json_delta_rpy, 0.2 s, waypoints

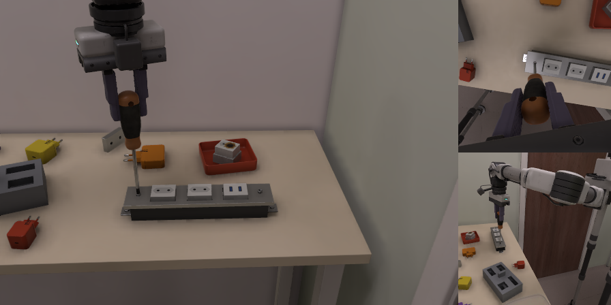R 707 27 195, 1 1 -100, 70 -72 0, 28. Base. Camera 208 -280 474, 81 24 -53, 30 -95 2

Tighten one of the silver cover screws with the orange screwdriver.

{"arm": {"position": {"x": 1.3, "y": -1.9, "z": -4.0}, "rotation": {"roll": -0.2, "pitch": 0.4, "yaw": -31.0}, "grip": 0.17}, "base": {"forward": 0.2, "left": 0.0, "turn_left": 0.0}}
